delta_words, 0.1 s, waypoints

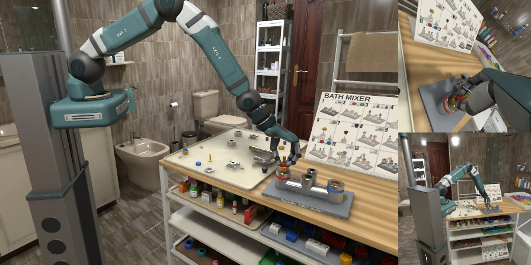R 262 372 792, 2 100 -3, 99 -2 -15, 11, tips 15 33 124, 24 59 125, 6 59 124. Base. Camera 1359, -1 31 95, 100 4 0

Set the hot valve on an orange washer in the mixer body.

R down 2 tipaway 0 close 1t500499500i500501500m500501500 B500500500
